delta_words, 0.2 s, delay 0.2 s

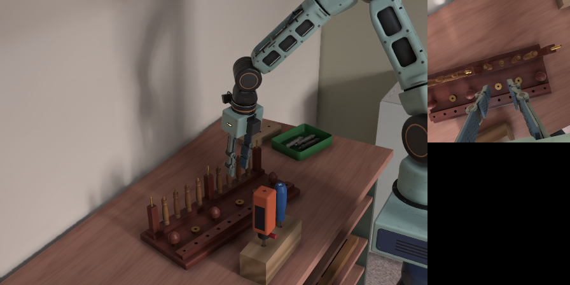R 33 797 1321, -10 99 12, 72 -1 70, 41. Base. Camera 938, -2 48 88, 100 4 0

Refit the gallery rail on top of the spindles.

R down 17 near 40 tipnear 2 ccw 45 tipright 4 B500500500
